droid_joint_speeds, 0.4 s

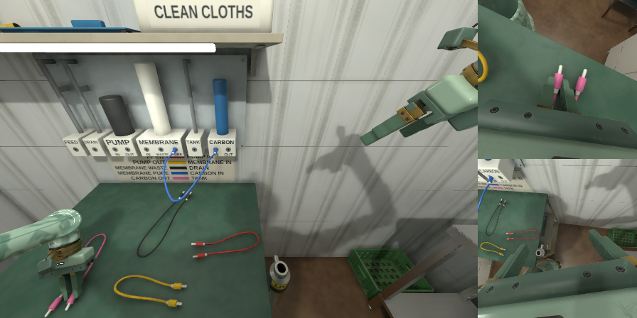R joints 107 70 -61 116 137 -117 69, 426 -306 485, 52 20 -83, 34 -94 -1, 110. L joints 58 65 -86 70 129 -108 -131, 309 497 22, -52 -11 -85, -21 98 0, 13. Torso joints 422. Base. Head 0 33. Camera 129 0 620, 84 0 -55, 0 -100 0

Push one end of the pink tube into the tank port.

[0.00, 0.00, 0.00, 0.00, 0.00, 0.00, 0.00, 0.00, 0.39, 0.11, 0.02, 0.12, 0.57, -0.46, 0.84, 1.00, 0.000, 0.000, 0.000, 0.000, 0.00, 0.00]
